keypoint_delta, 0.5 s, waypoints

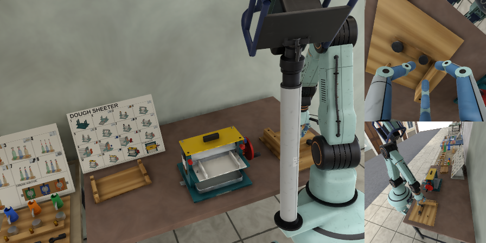R 444 868 1064, -1 100 -1, -95 -1 -32, 46, tips 0 -31 146, 27 16 147, -27 16 147. Base. Camera 978, -5 57 82, 100 10 0

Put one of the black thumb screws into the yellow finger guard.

R504558501498499502507501503t500501500i500500500m500499500 B500500500
